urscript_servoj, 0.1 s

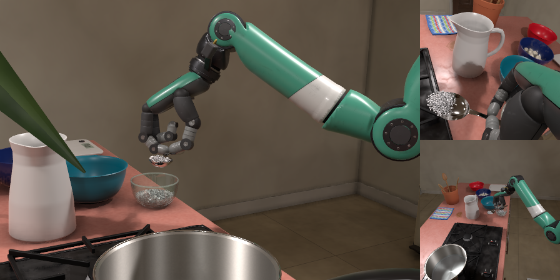R joints 48 20 102 12 -93 6, 540 -395 130, 7 26 -96, 70 -71 -14, 0, tips 24 46 133, 28 65 135, 9 54 88. Camera 1001 580 425, -48 -85 -24, -87 49 2
servoj([0.8417, 0.3469, 1.7836, 0.2128, -1.6152, 0.1095])
rq_move(255)
set_thumb([0.024, 0.046, 0.133])
set_index([0.028, 0.065, 0.135])
set_middle([0.009, 0.054, 0.088])

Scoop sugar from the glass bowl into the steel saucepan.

servoj([0.7705, 0.3438, 1.8396, 0.2252, -1.6728, 0.1313])
set_thumb([0.025, 0.049, 0.132])
set_index([0.028, 0.063, 0.134])
